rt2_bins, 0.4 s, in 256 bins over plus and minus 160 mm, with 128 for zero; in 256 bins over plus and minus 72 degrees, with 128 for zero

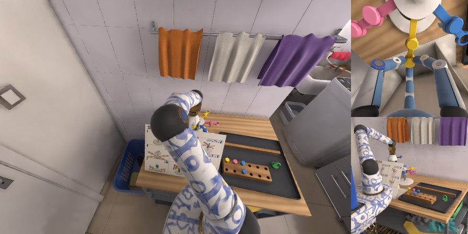R 489 160 156, -6 3 -100, -81 -59 3, 19, tips 0 -18 145, 15 9 145, -15 8 145. Base. Camera 18 165 798, 66 11 -74, 17 -99 0

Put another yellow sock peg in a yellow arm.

0 127 128 124 128 128 128 217 128 121 131 137 132 132 118 134 133 128 128 128
